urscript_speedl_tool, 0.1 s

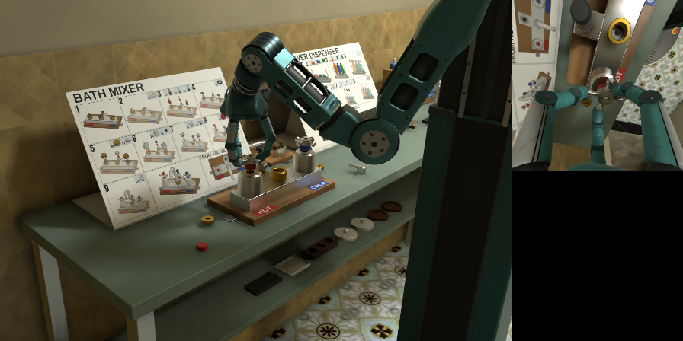R -21 397 1042, 1 100 0, 52 -1 -85, 37, tips 0 -24 151, 26 15 151, -23 13 152. Base. Camera 526, 0 38 92, 100 -1 0

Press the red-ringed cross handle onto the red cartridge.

speedl(in_tool([-0.003, -0.003, 0.043, 0.00, 0.00, 0.00]), a=5)
rq_move(216)
set_thumb([0.000, 0.000, 0.000])
set_index([0.000, 0.000, 0.000])
set_middle([0.000, 0.000, 0.000])
set_base([0.000, 0.000, 0.00])
